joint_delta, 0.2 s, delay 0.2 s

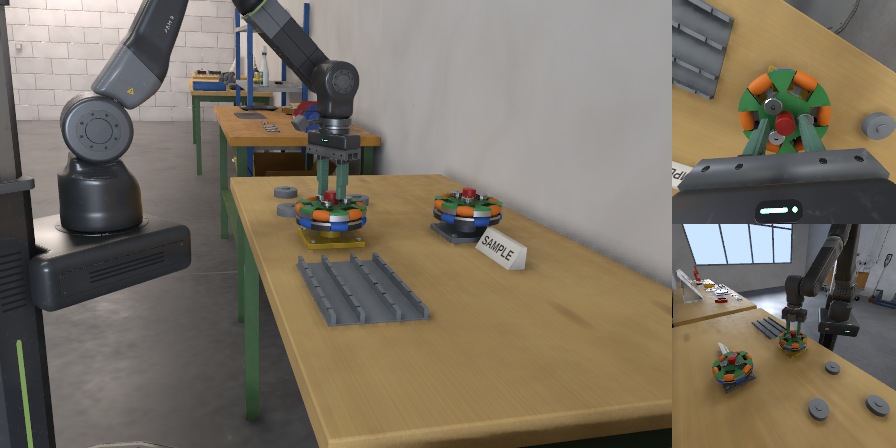R joints 29 37 97 0 47 160, 420 -269 107, 0 0 -100, 15 99 0, 42. Torso joints 480. Base. Camera -583 -1011 388, 78 57 -27, 59 -80 3

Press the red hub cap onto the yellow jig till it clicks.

R500487494500519500538 B500500500
